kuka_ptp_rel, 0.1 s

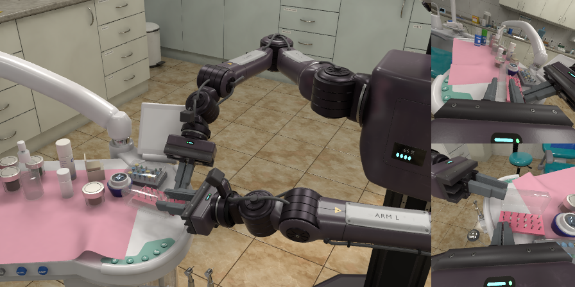R joints 90 133 -88 131 -41 12 76, 383 -455 29, 75 18 -63, 29 -95 7, 2. L joints 75 -17 -85 59 -15 7 81, 459 -432 62, 6 -98 -20, -98 -10 19, 25. Torso joints 552. Camera 1020 26 611, -74 -45 -50, -52 85 0

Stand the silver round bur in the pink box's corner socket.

R: GRIP(8.3)
L: GRIP(21.2)
